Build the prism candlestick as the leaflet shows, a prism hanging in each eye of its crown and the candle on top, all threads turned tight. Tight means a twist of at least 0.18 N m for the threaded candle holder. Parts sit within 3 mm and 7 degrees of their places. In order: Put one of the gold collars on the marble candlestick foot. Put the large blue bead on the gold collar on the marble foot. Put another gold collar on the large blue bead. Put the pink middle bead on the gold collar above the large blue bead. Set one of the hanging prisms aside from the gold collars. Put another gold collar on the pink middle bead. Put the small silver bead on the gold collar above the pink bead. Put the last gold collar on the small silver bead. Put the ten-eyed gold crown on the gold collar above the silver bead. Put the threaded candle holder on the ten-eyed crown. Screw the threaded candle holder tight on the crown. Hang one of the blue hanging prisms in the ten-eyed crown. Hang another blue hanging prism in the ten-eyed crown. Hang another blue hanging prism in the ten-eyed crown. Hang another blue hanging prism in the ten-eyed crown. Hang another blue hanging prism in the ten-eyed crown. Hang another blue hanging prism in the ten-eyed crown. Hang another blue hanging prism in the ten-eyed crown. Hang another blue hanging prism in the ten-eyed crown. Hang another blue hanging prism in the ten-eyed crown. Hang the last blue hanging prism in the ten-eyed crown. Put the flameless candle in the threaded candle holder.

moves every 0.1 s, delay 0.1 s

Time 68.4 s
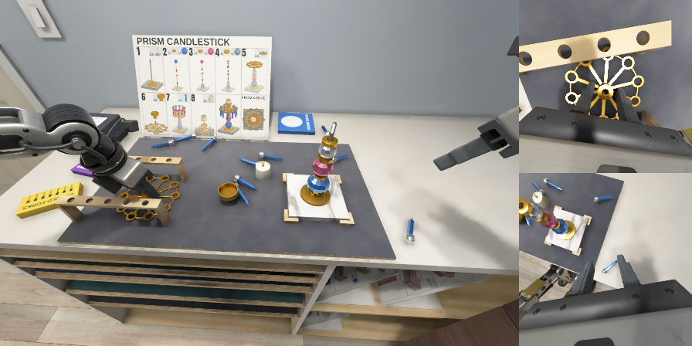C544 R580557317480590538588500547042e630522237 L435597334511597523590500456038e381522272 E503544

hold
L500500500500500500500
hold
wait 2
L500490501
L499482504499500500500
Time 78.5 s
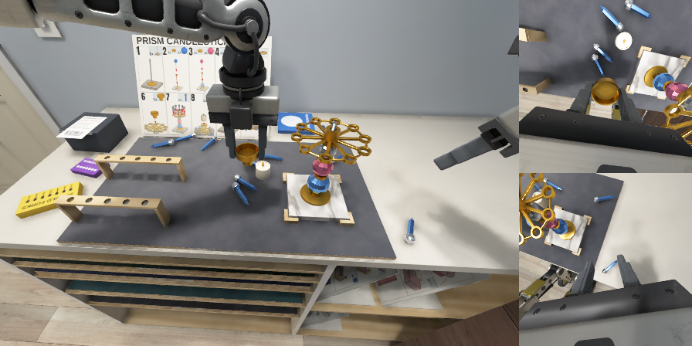C544 R580557317480590538588500547042e630522237 L498564331500600500600500496045e434496300 E503544

L539455500500473500500
L542459499500473500500
L547470500500473500500
L550484500500474500500
L544499500500479500500
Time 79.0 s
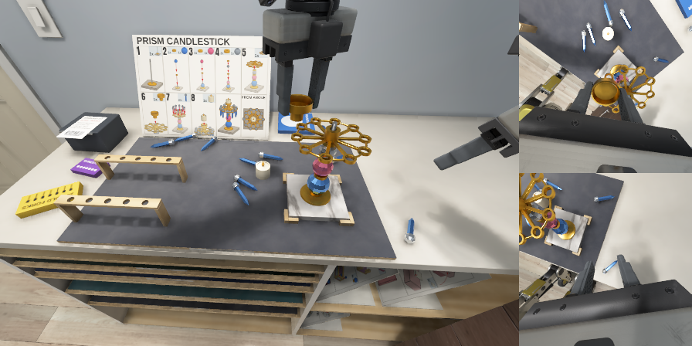C544 R580557317480590538588500547042e630522237 L518542331500600500591500542045e458488295 E503544

L532509501501486500500
L517508501501493499500
hold
hold
L499500500500500500500
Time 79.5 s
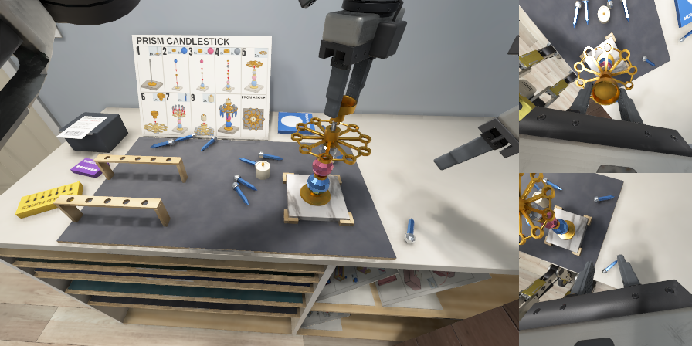C544 R580557317480590538588500547042e630522237 L535542331500600500575500566045e474493293 E503544

L500500500500498500500
L499502501500491500500
L498504502500482500500
L499506502500471500500
L500506501500463500500
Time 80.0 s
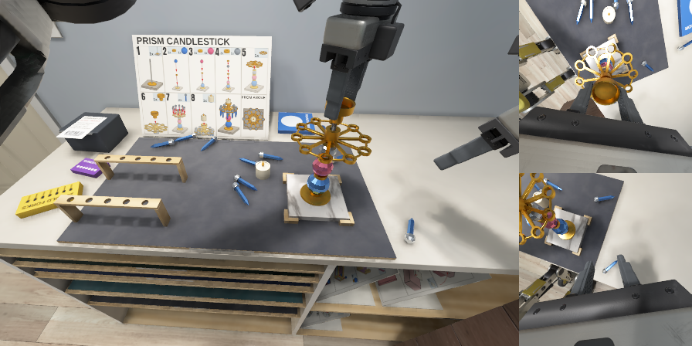C544 R580557317480590538588500547042e630522237 L535543331500600500565500576045e473493293 E503544

L500506499500460500500
L499505500500462500500
L499503500499476500500
hold
hold
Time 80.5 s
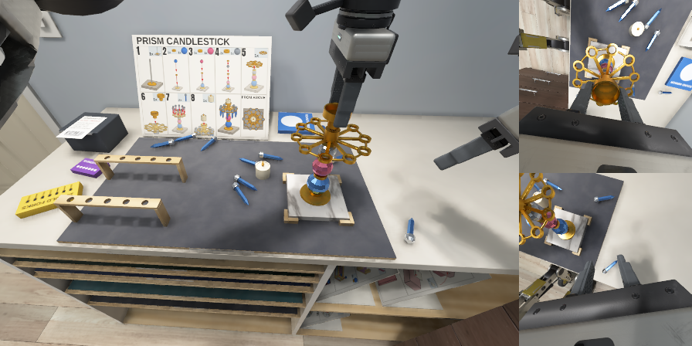C544 R580557317480590538588500547042e630522237 L535546331500600500506500600045e474491292 E503544

hold
L499500500500525500500
L499500500500549500500e499503503
L499500500500558500500
L499500500500559500500
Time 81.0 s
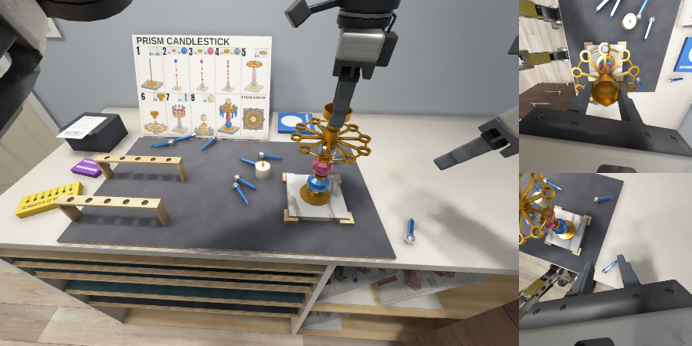C544 R580557317480590538588500547042e630522237 L535546331500600500540500592045e473492293 E503544

L499500500500558500500
L499500500501558500500
L500500500500558500500
L500500501500558500500
L500500500500557499500
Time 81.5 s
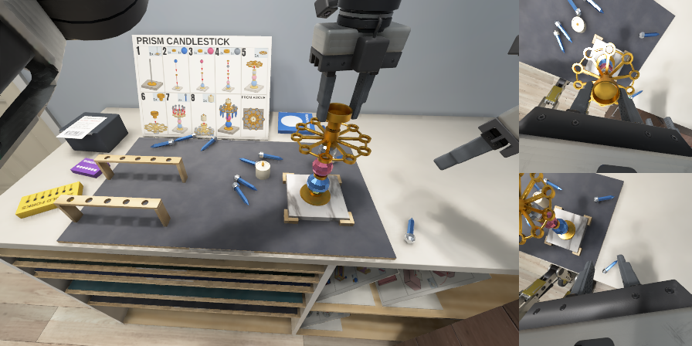C544 R580557317480590538588500547042e630522237 L535546331500600500600500504045e472496296 E503544

L500500500500557499500
L500500500500558500500
L501500500500558499500
L501500500500558499500
L501500500500558499500
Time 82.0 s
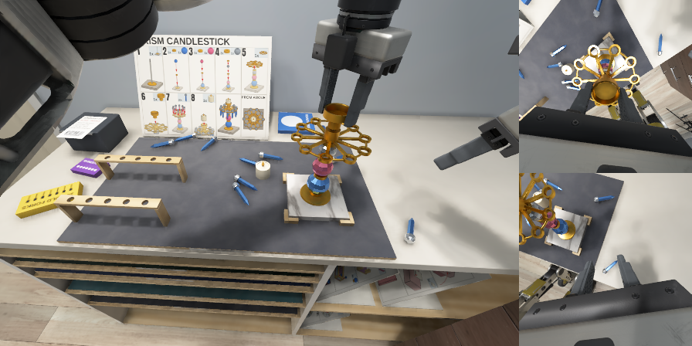C544 R580557317480590538588500547042e630522237 L534546331500600500548500412045e471499298 E503544

L501500500500557499500e499502502
L501500499500557499500
L501500499500558500500
L501500499500558500500
L501500499500558499500
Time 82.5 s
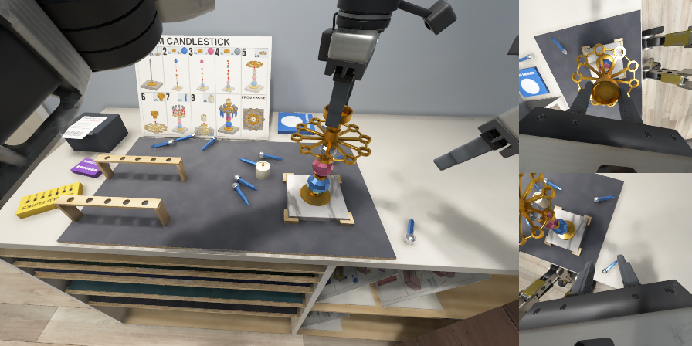C544 R580557317480590538588500547042e630522237 L534546331500600500443500418045e471502299 E503544

L500500499500558500500
L500500499500558500500
L500500499500558500500
L500501499500558500500
L499501499500555500500
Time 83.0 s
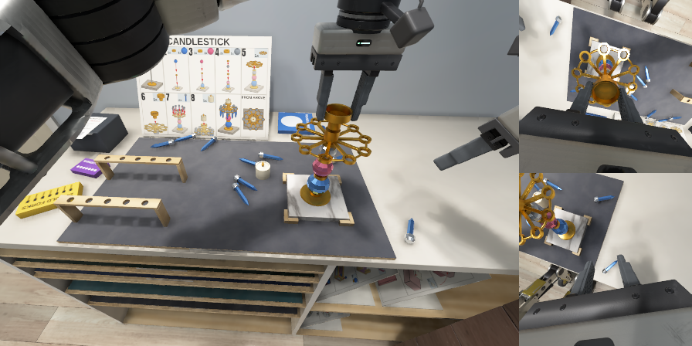C544 R580557317480590538588500547042e630522237 L535546331500600500401500514045e471505300 E503544

L499500499500542500500
L499501499500527500510
L499500499500513500509
hold
hold
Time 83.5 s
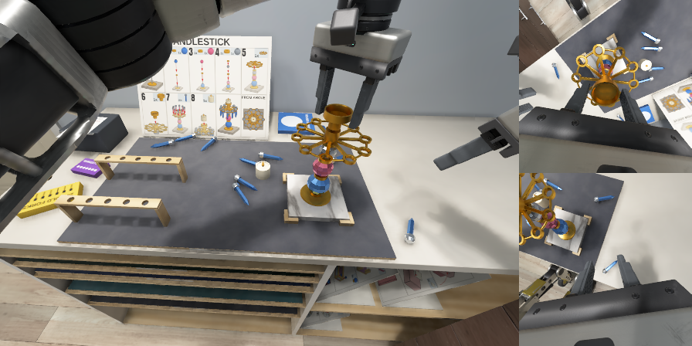C544 R580557317480590538588500547042e630522237 L535546331500600500432500573054e470506301 E503544

hold
hold
L500500501500476501500
L500500500499453500500
L500500499500446500500e499494498
L500500500500445500500
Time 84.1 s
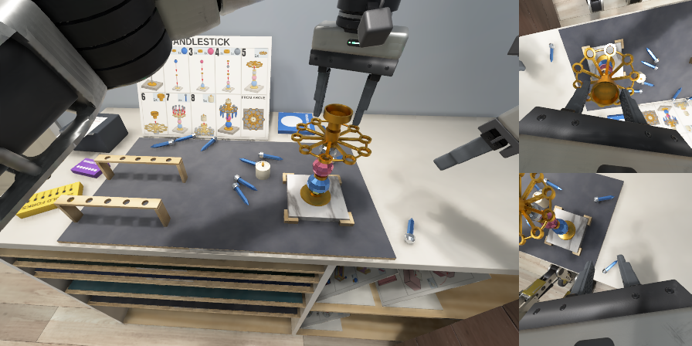C544 R580557317480590538588500547042e630522237 L534546331500600500406500535054e471506301 E503544

L500500500500444500500
L500500500500444500500
L500500500500445500500
L500500500500445500500
L500500500500445500500
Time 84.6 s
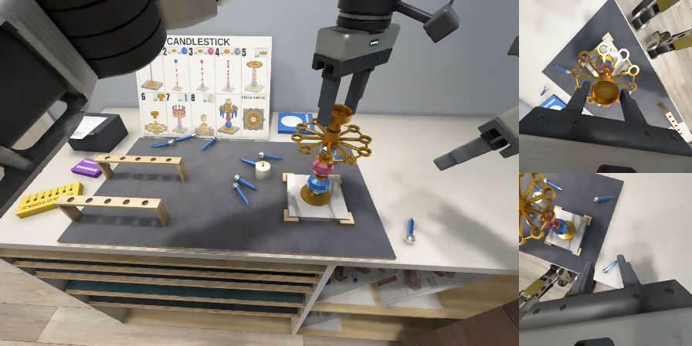C544 R580557317480590538588500547042e630522237 L534546331499600500424500435054e471503300 E503544

L500500500500445499500
L500500500500445499500e499493498
L500500500500444500500
L501500500500444500500
L500500500500445500500
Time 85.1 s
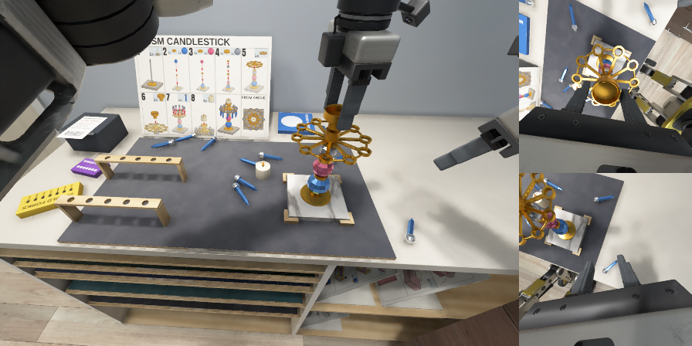C544 R580557317480590538588500547042e630522237 L535546331500600500520500402054e471500298 E503544

L500500500500445500500
L500500500500445500500
L500500500500445500500
L500500500499445500500e502492494
L500500500499445500500
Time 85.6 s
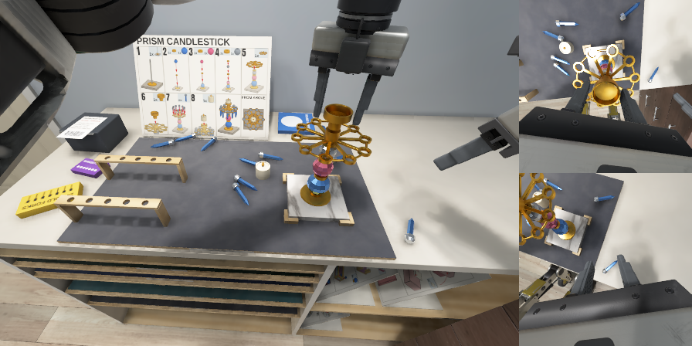C544 R580557317480590538588500547042e630522237 L535546331500600500595500469054e471498297 E503544

L500499500500444500500
L500500500500444500500
L500500500500445500500
L500500500500445500500
L500500500500445500500
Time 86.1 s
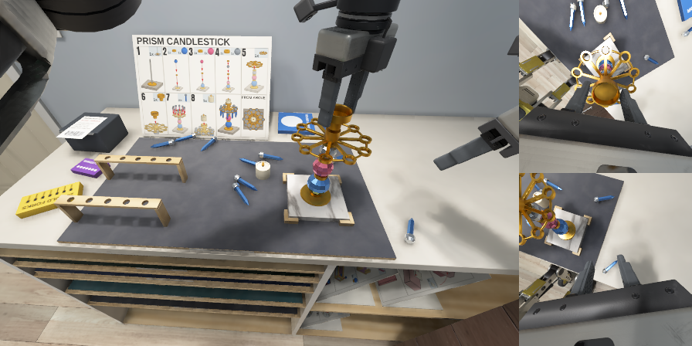C544 R580557317480590538588500547042e630522237 L535546331500600500573500569054e472494294 E503544

L500500500500445500500
L500500500499447500500
L500500500499460500500
L500500500500475500484
L500500500500488500500
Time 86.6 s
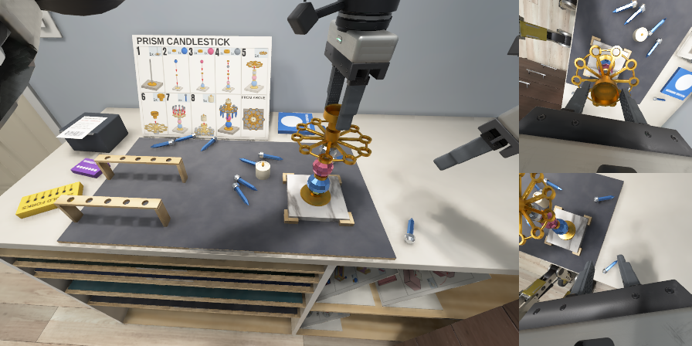C544 R580557317480590538588500547042e630522237 L534546331500600500491500600053e474491292 E503544

hold
R500500500
L500500500500500500492
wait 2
L500500500500525500500
L500500500500549500500
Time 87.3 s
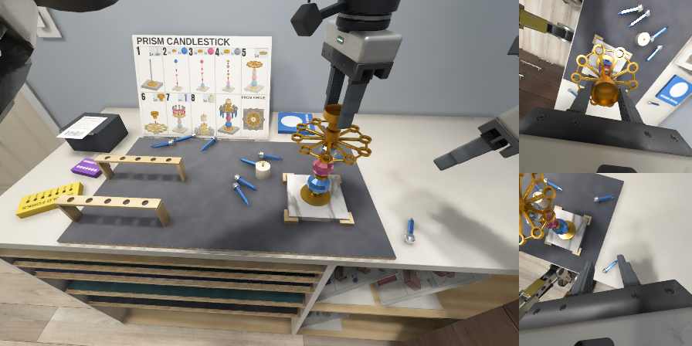C544 R580557317480590538588500547042e630522237 L534546331500600500490500599045e474491292 E503544

L500500500500556500500
L500500500500556500500
L500500500500557500500
L500500500501557500500e498503503
L500500500501557500500
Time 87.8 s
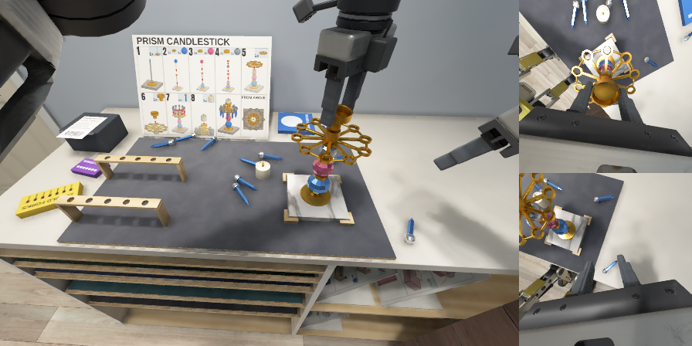C544 R580557317480590538588500547042e630522237 L535546331500600500583500556045e472495295 E503544

L500500499500557500500
L500500499500557500500
L499500499500557500500
L499500499500557500500
L499500500500557500500
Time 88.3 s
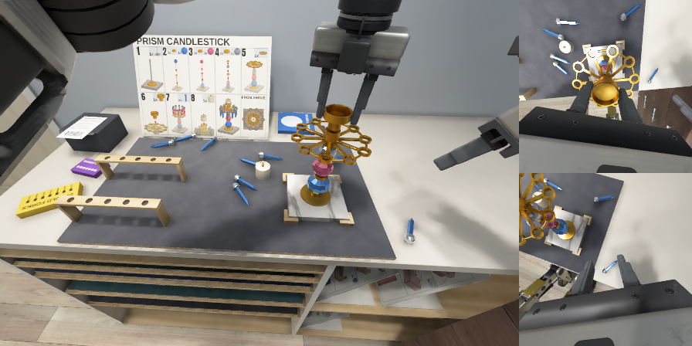C544 R580557317480590538588500547042e630522237 L535546331500600500588500452045e471498297 E503544

L499500500500557500500
L499500500500557500500
L499500500500557500500
L499500500500557500500
L499500500500557500500e499502501
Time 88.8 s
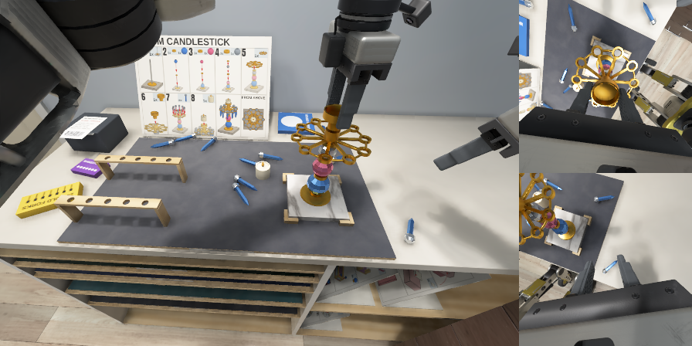C544 R580557317480590538588500547042e630522237 L535546331500600500497500400045e471501299 E503544

L499500500500556500500
L499500500500556500500
L499500501500557500500
L499500501500557500500
L499500501500557500500
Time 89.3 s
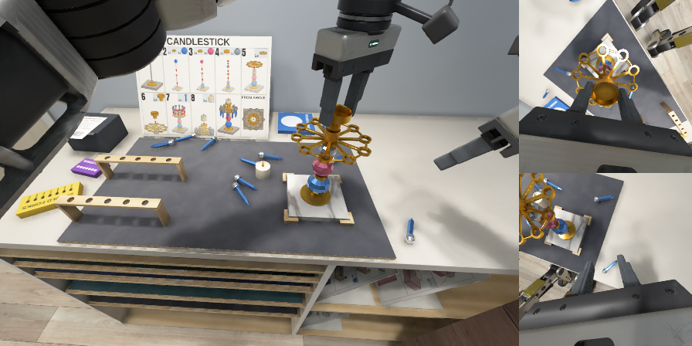C544 R580557317480590538588500547042e630522237 L535546331500600500410500456045e471503300 E503544

L499500501500557500500
L499500501500557500500
L499500501500557500500
L499500501500554500500
L500500501500541500500
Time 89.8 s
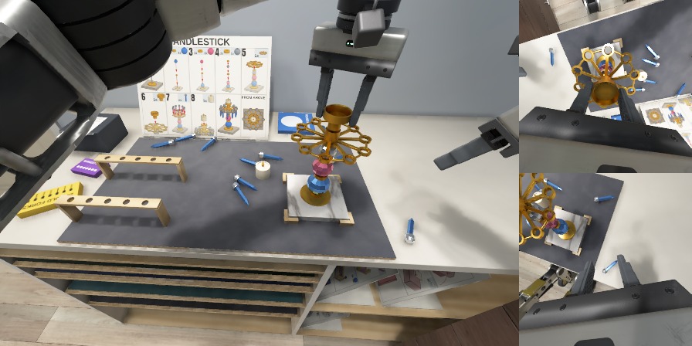C544 R580557317480590538588500547042e630522237 L535546331500600500420500560045e471506301 E503544

L500500501500526500510
L500500500500512500509
hold
hold
L500500500500500500500
hold
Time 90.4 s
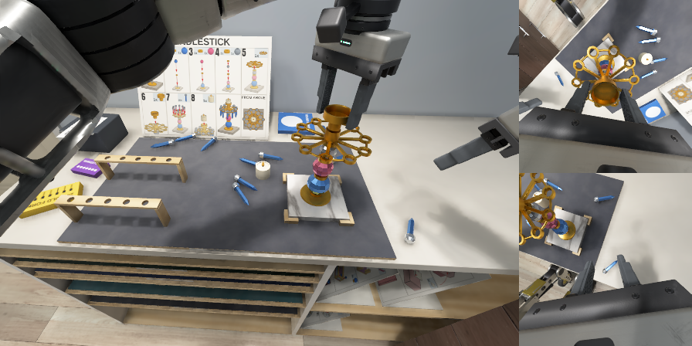C544 R580557317480590538588500547042e630522237 L534546331500600500444500583054e471507301 E503544

hold
L500500500500476500500
L500500500500451500500
L500500500500444500500e499493498
L500500500500443500500
L500500500500443500500
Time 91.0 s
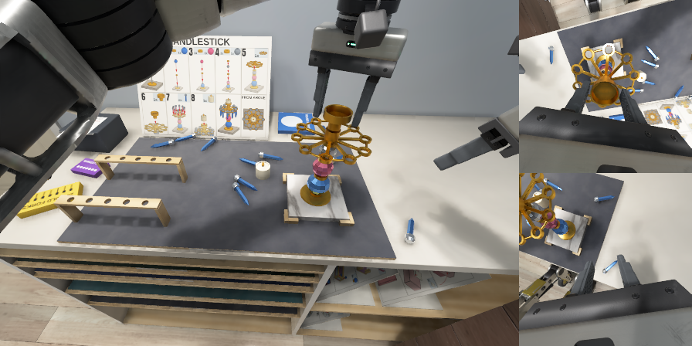C544 R580557317480590538588500547042e630522237 L534546331500600500408500539054e471505301 E503544

L500500500500443500500
L500499500500443500500
L500500500500443500500
L500500500500443500500
L501500500500443500500
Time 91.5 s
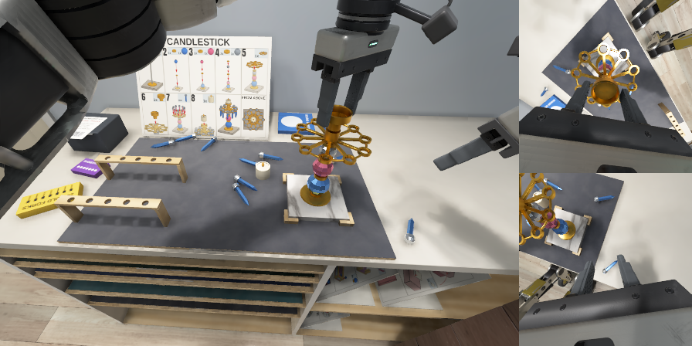C544 R580557317480590538588500547042e630522237 L534546331500600500424500435054e471503300 E503544

L500500500500443500500
L500500500500444500500
L500500500500444500500
L500500500500443500500e501492496
L500500500500443500500
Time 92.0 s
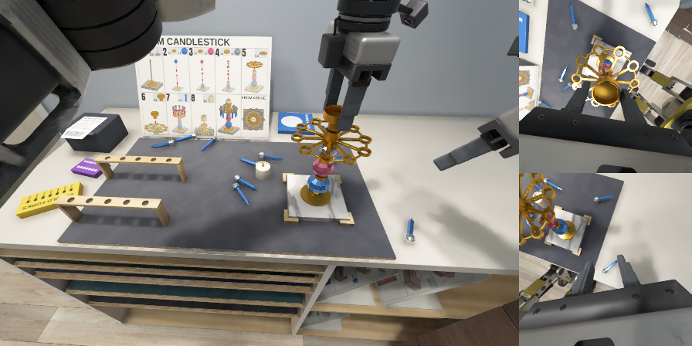C544 R580557317480590538588500547042e630522237 L534546331500600500511500401054e471501299 E503544

L500500500500443500500
L500500500500443500500
L500499500500443500500
L500500500500443500500
L500500500500443500500
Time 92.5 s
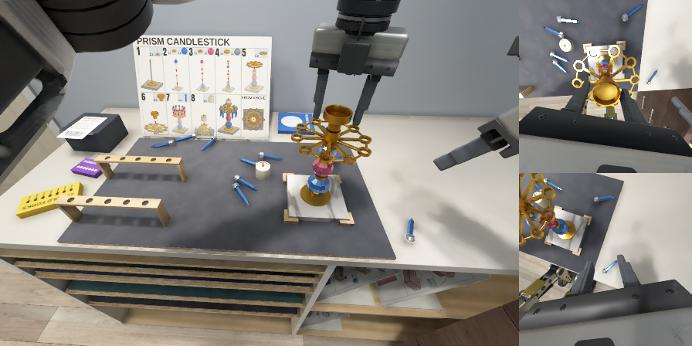C544 R580557317480590538588500547042e630522237 L535546331500600500597500475054e471497297 E503544

L500500500500443500500
L500500500500443500500e503492494
L500500500500444500500
L500500499499444500500
L500500500499443500500
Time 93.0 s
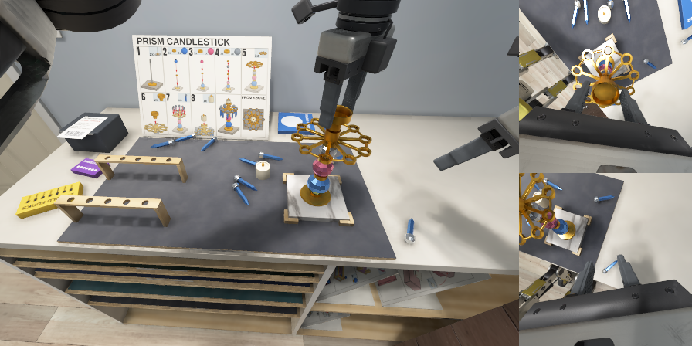C544 R580557317480590538588500547042e630522237 L534546331500600500567500574054e472494294 E503544

L500500500500445500500
L500499500500459500500
L500500500500475500483
L500500500500488500500
hold
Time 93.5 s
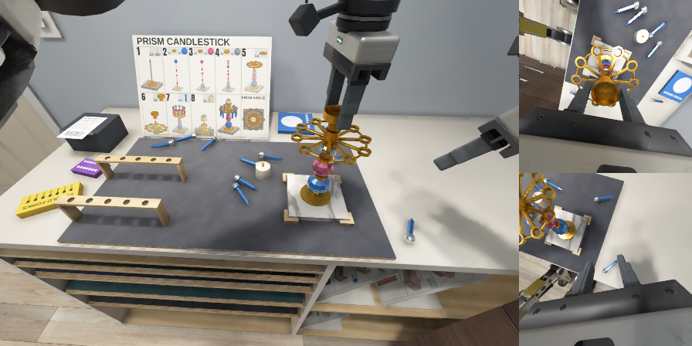C544 R580557317480590538588500547042e630522237 L535546331500600500488500599045e474491292 E503544

hold
L500501500500500500492
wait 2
L500501500500524500500
L500501500500549500500
L500501500500557500500
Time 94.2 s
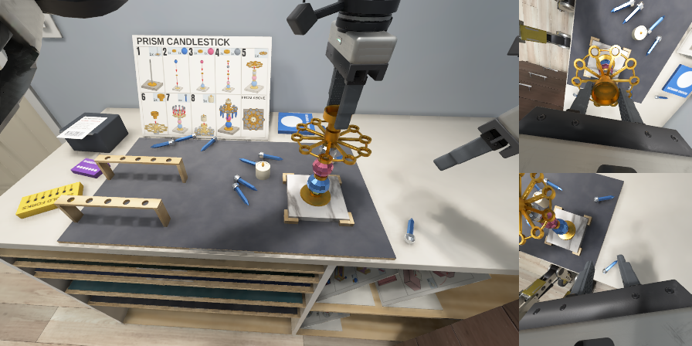C544 R580557317480590538588500547042e630522237 L535546331500600500499500600045e473492292 E503544

L500501500500557500500
L500501500500557500500
L500501500500557500500e498504502
L500501500500557500500
L500501500500557500500
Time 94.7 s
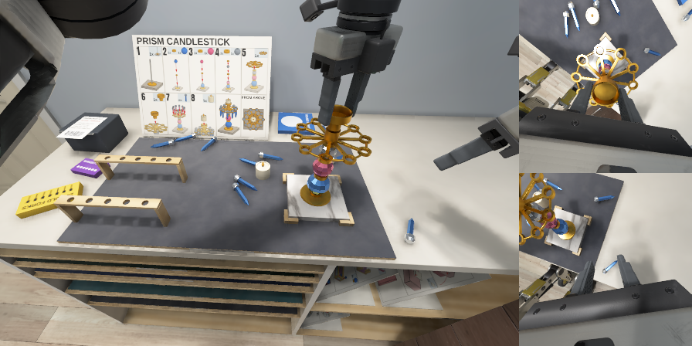C544 R580557317480590538588500547042e630522237 L535546331500600500588500547045e472495295 E503544

L500501500500557499500
L499501500500557499500
L499501500500557499500
L499501500500557499500
L499501500500557500500
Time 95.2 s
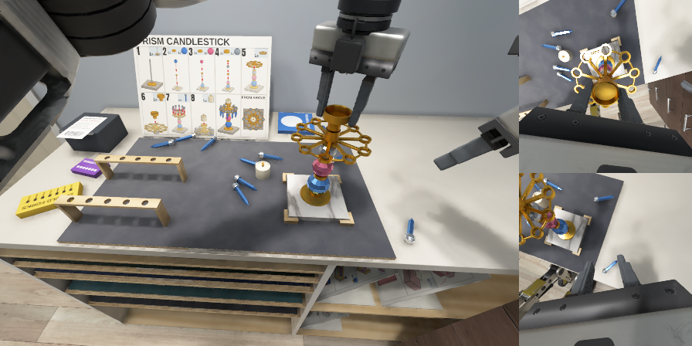C544 R580557317480590538588500547042e630522237 L535546331500600500575500434045e471498297 E503544

L499501500500557500500
L499501500500557500500
L499501500500557500500
L499501500500557500500
L499501500500557500500
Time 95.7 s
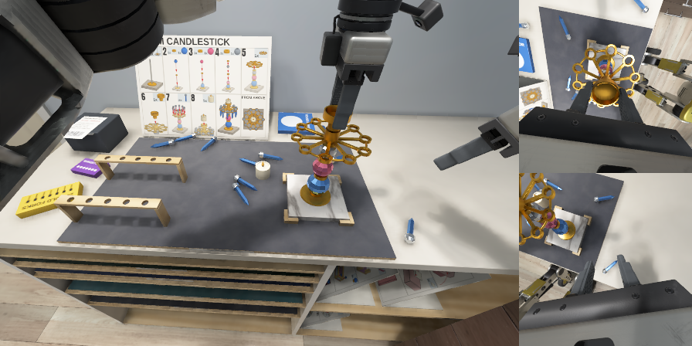C544 R580557317480590538588500547042e630522237 L535546331500600500487500401045e471502299 E503544

L499501500500557500500
L499501501500557500500e499502501
L499501501500556500500
L499501501500556500500
L499501501500557500500
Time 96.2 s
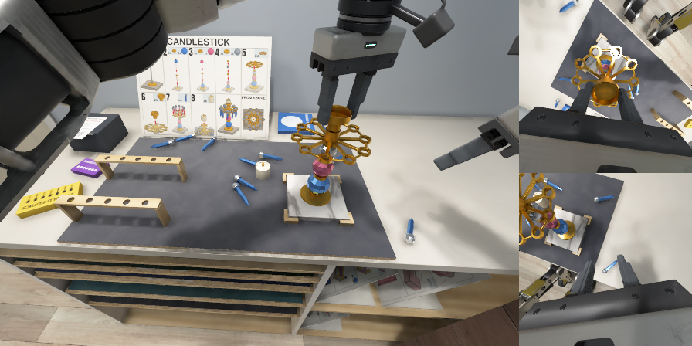C544 R580557317480590538588500547042e630522237 L535546331500600500403500476045e471504300 E503544

L499501501500557500500
L499501501500557500500
L499501501500554500500
L500501501500541500500
L500501501500526500510
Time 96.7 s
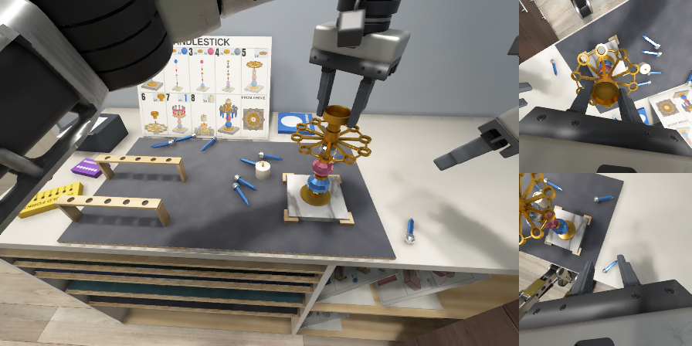C544 R580557317480590538588500547042e630522237 L535546331500600500426500567045e471506301 E503544

L500501501500513500509
hold
hold
L500499499
hold
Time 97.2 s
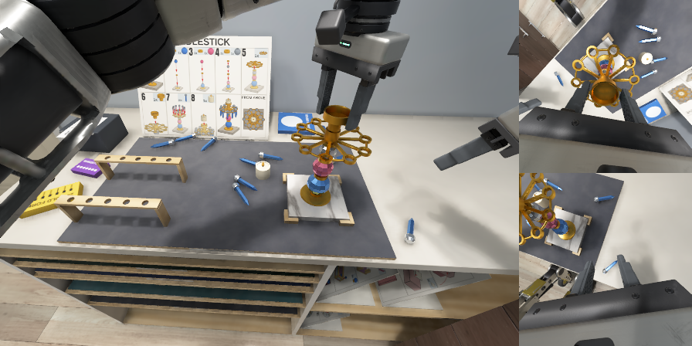C544 R580557317480590538588500547042e630522237 L535547331500600500444500583054e471507301 E503544

hold
hold
L500500500500476500500
L500500500500451500500
L500500500500443500500
L500500500500443500500
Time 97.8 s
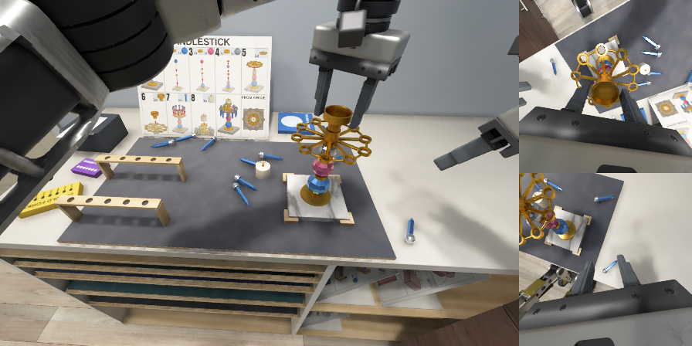C544 R580557317480590538588500547042e630522237 L535547331500600500418500557054e471506301 E503544

L500500500500443500500e498493497
L500500500500443500500
L500500500500443500500
L500500500500444500500
L500500500500444500500
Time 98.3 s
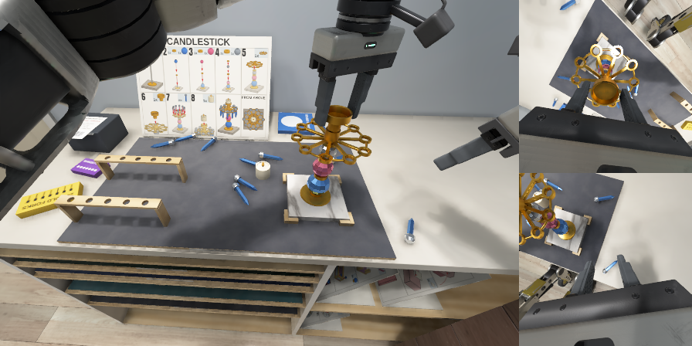C544 R580557317480590538588500547042e630522237 L535547331500600500407500463054e471503300 E503544

L500500500500443500500
L500500500500443500500
L501500500500443500500
L500500500500443500500
L500500500500443500500
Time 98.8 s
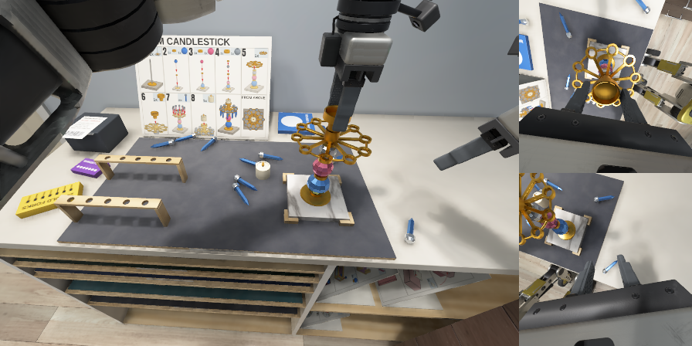C544 R580557317480590538588500547042e630522237 L535547331499600500501500400054e471501299 E503544

L500500500500443500500
L500500500500443500500e501491495
L500500500500443500500
L500499500500443500500
L500500500500444500500
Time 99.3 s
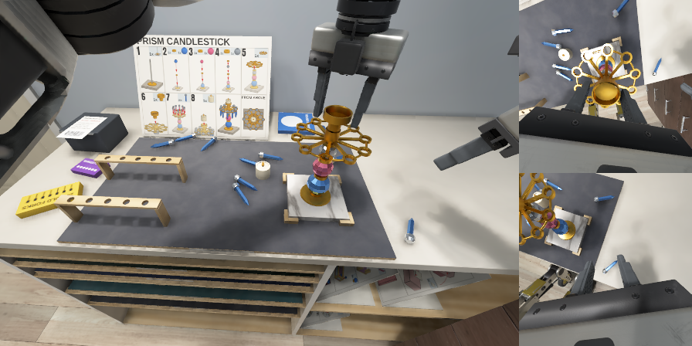C544 R580557317480590538588500547042e630522237 L535547331500600500589500455054e471498297 E503544

L500500500500444500500
L500500500500443500500
L500500500500443500500
L500500500500443500500
L500500500500443500500
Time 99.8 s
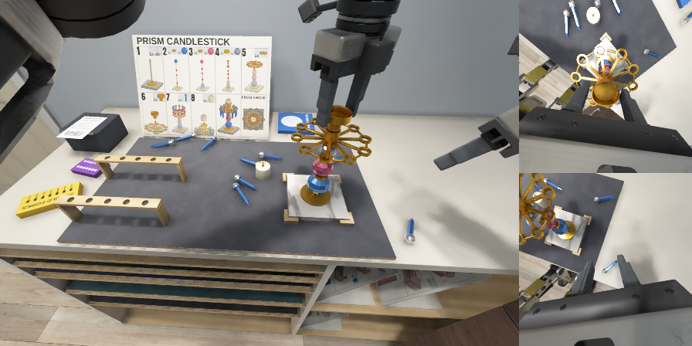C544 R580557317480590538588500547042e630522237 L535547331500600500587500549054e472495295 E503544

L500500500500443500500
L500500499499446500500
L500500499499459500500
L500499500500474500484
L500500501500488500500
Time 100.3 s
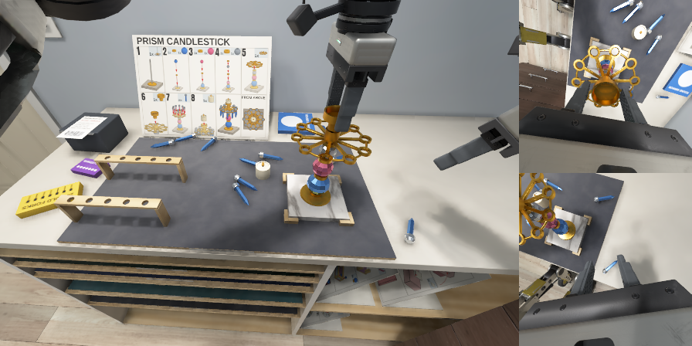C544 R580557317480590538588500547042e630522237 L535547331500600500495500600054e473492293 E503544

L500500500500497500500
hold
L500500500500500500492
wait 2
L500500500500525500500e500500500
L500500500500549500500
